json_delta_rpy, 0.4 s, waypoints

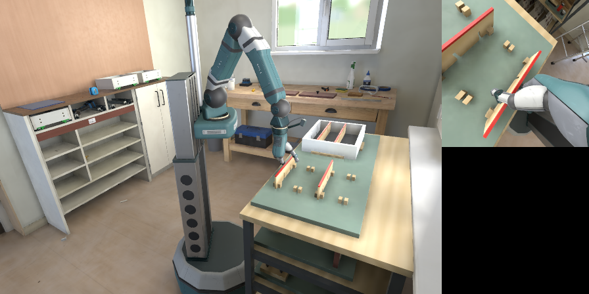R 377 -215 74, 32 51 -80, -43 -67 -60, 0, tips 66 43 113, 21 65 125, 5 40 64. Base. Camera 240 -1249 588, -12 91 -40, 99 11 -6

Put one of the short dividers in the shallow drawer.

{"arm": {"position": {"x": 3.4, "y": -1.7, "z": -10.2}, "rotation": {"roll": -0.1, "pitch": -0.1, "yaw": -0.1}, "thumb": {"thumb_x": 0.0, "thumb_y": 0.1, "thumb_z": -0.1}, "index": {"index_x": 0.0, "index_y": -0.1, "index_z": 0.0}, "middle": {"middle_x": 0.0, "middle_y": -0.6, "middle_z": 0.6}}, "base": {"forward": 0.1, "left": 0.0, "turn_left": 0.0}}
